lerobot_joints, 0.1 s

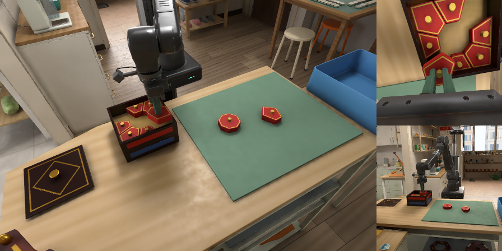R joints 20 34 84 0 61 77, 503 -232 147, 0 0 -100, -99 13 0, 13. Torso joints 473. Base. Camera 1037 -361 616, -64 28 -72, 45 89 -6
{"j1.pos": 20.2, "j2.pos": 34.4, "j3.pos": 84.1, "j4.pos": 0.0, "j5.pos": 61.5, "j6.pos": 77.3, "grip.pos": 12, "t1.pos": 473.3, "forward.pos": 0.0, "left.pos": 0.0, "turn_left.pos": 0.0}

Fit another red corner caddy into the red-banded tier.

{"j1.pos": 20.2, "j2.pos": 34.5, "j3.pos": 84.2, "j4.pos": 0.1, "j5.pos": 61.2, "j6.pos": 77.3, "grip.pos": 0, "t1.pos": 473.3, "forward.pos": 0.0, "left.pos": 0.2, "turn_left.pos": 0.0}
